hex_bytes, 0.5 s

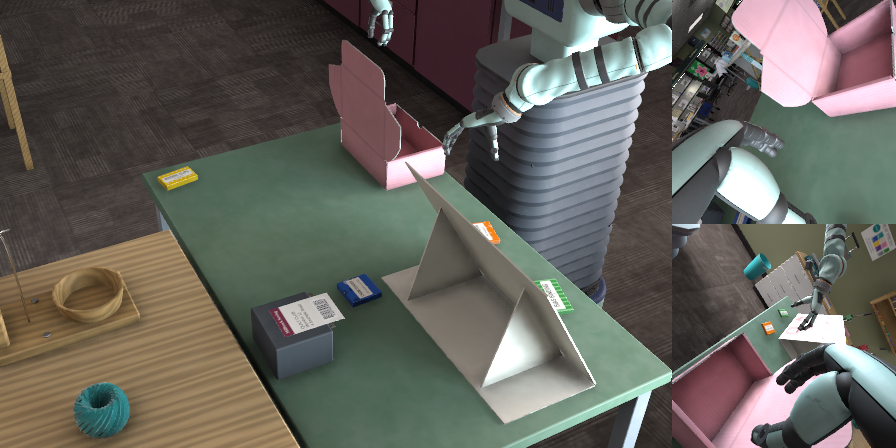R 96 835 1883, -15 98 -16, 46 -7 -88, 45, tips 13 11 104, 18 68 105, 4 68 106. L 280 927 1512, -7 100 -4, 97 5 -23, 81, tips 13 10 103, 18 -88 104, 4 -89 105. Base. Camera 1901, 0 59 81, 100 0 0

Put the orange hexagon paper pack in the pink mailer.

80080480080080080070D8008008008008008008008008005D199271F77D85B4A2000800800800800800800800800800800800800
